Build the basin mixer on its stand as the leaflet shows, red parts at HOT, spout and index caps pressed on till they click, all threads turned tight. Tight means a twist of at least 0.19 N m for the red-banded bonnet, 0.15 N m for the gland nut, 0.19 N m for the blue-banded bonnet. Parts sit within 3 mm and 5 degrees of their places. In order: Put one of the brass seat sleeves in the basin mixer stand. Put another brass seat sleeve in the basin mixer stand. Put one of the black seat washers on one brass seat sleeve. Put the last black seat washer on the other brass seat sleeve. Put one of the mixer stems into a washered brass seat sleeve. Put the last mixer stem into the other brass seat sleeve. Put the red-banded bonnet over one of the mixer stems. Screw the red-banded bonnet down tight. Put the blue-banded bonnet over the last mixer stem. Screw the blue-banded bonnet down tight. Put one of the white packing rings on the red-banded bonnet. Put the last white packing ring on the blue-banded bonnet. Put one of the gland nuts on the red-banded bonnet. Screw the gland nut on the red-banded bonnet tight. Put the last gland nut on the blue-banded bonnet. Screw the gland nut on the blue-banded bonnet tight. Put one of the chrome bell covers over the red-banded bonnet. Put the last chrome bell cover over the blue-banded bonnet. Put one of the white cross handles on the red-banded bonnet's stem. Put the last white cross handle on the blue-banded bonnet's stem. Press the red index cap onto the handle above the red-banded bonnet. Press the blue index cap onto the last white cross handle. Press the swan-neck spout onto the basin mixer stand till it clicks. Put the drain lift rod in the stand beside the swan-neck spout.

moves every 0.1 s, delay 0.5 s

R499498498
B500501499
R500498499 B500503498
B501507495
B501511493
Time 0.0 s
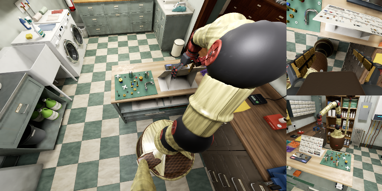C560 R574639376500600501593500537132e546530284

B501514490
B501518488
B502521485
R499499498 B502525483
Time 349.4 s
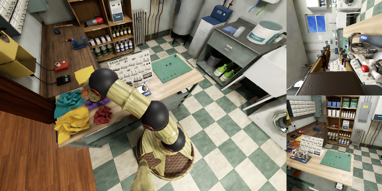C560 R473659365591505541495600499031e466574305

hold
hold
B500496500
B501488500
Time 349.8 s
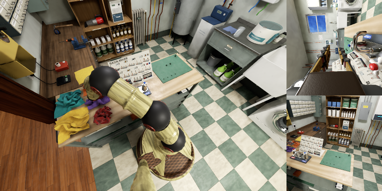C560 R473655366591504541496600499031e468571304

B503480500
B504472500
B504464500
B505457500
B506451500
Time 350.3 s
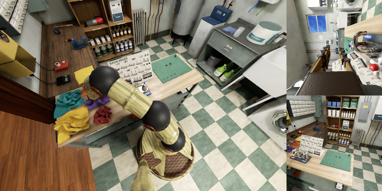C560 R474655366591504541496600499031e470571305

B507445500
B507440499
B508436499
B508433500
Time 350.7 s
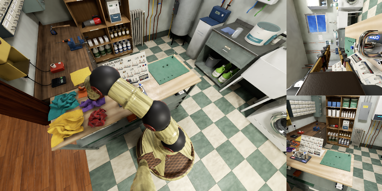C560 R474655367591504541496600499031e467570304

B508431500
B509430499
B509430499
B508432500
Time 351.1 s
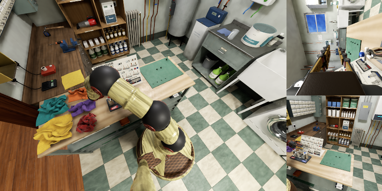C560 R474655366591504541496600499031e466571303

B508434500
B508437500
B507441500
B506446499
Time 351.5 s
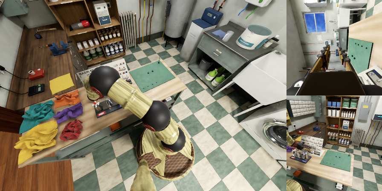C560 R473655366591504541496600499031e468571304

B505452499
B505459500
B504466500
B503474500
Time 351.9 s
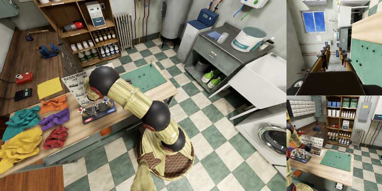C560 R473655366591504541496600499031e465571302

B502482500
B501491500
hold
hold
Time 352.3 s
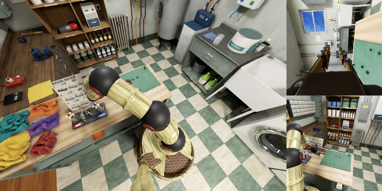C560 R472655366591504541496600499031e465571303

hold
hold
hold
hold
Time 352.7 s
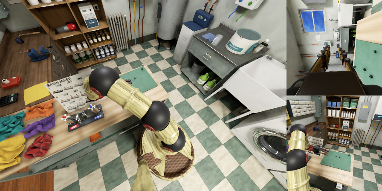C560 R472655366591504541496600499031e466571303

hold
hold
R505501511500500501500
R509505525500500504500
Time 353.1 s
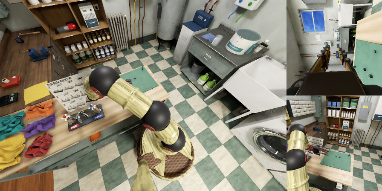C560 R473655366591504541496600499031e468571304

R514510541499501514500
R517513552498502525500
R518513558498503530500
R517514558498503531497
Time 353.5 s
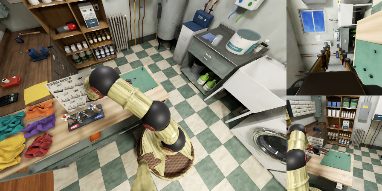C560 R473655367591504541496600499031e468571304

R516515558497504530500
R516514558497505530500
R516514559497506530500
R516514559496506530500
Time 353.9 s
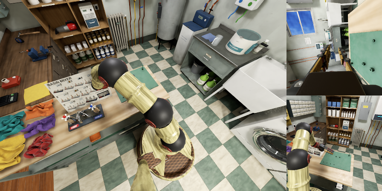C560 R479660386588528538471596498031e475568312

R516513559495507530500
R516513558495508529500
R516513558494509529500
R516513558493510528500
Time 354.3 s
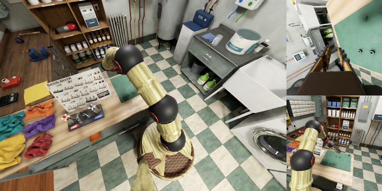C560 R486667411571564530433574499028e489563322

R514512554493509526500
R513511548494508523500
R510508536495507517500
R507505522497504512500
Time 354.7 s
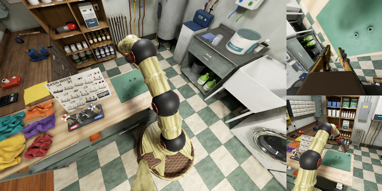C560 R492674437541590516409540504028e503566337

R502501509499502507500
R500498501
R499498498
hold
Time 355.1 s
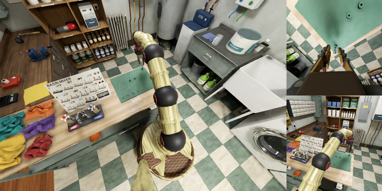C560 R498680459508600502401508515028e515583355

hold
hold
hold
R499498497
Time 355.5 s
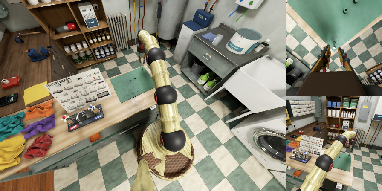C560 R499681463500600500402500518028e520592361

hold
hold
hold
R501509498
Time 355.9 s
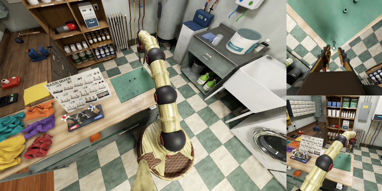C560 R499681464500600500402500518028e520593361

R502518497
R502520497499500499500
R501512499
R500506498
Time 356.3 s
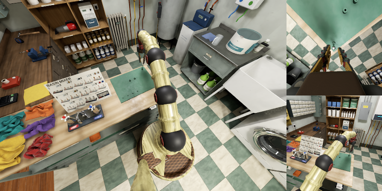C560 R499681464500600500402500518028e520592361

hold
hold
R500498498500500500479
hold
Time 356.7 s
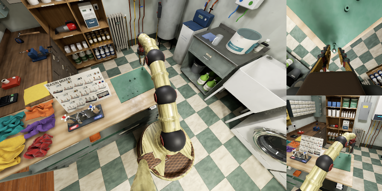C560 R499688463501600499402501518028e519595362

hold
hold
hold
hold
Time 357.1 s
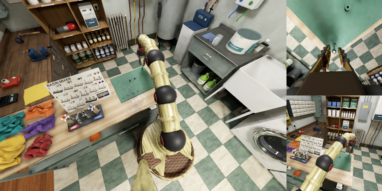C560 R499689463501600499402501518028e519596363

hold
hold
hold
hold
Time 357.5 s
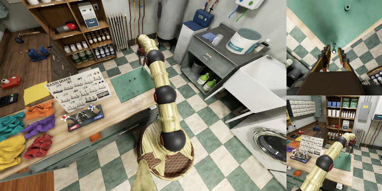C560 R499689463501600499402501518024e519596363

hold
hold
hold
hold
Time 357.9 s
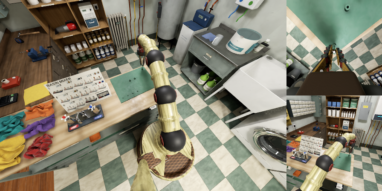C560 R499689463501600499402501518012e519596363

R501497498
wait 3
R500488498
R500477498
R501467498
R500466496
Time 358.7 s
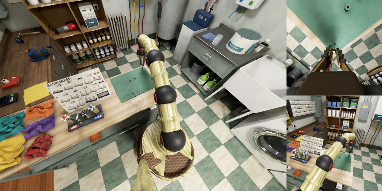C560 R499689463501600499402501518012e519596363

R494474486500499500500
R487485472500498500500
R478490457500496500500
R470490447500494500500
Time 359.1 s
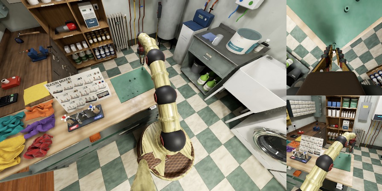C560 R499685463501600499402501518012e519594362

R466492443500494500500
R464493445499494500500
R463495447498494500500
R462496449499494500500
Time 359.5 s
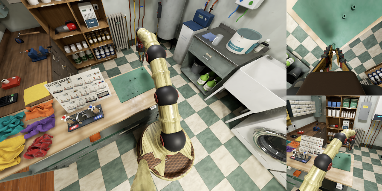C560 R497675457500600499401500517012e518584356

R460495450499494500500
R460495449499494500500
R459495450499494501500
R458496452499494501500
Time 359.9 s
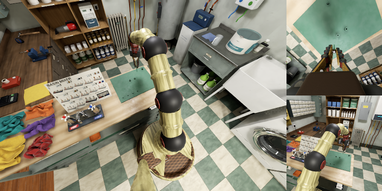C560 R482672435501600501400500508012e513565341

R457496454499494501500
R456497454499494500500
R455496455499494500500
R455496455499494501500
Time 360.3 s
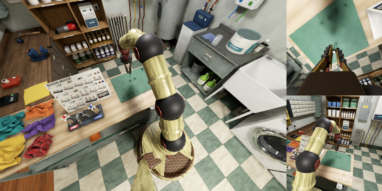C560 R465671413501600500400501499012e507556328

R455497456499494501500
R454497457500494501500
R452496457500494501500
R452497457499494501500
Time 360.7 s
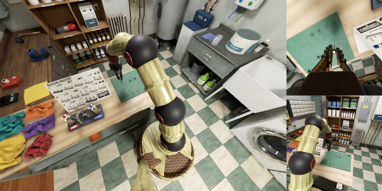C560 R445670393501600500401501489012e500552317

R452497458499494501500
R452498459499494501500
R452497460500494501500
R452497459500494501500
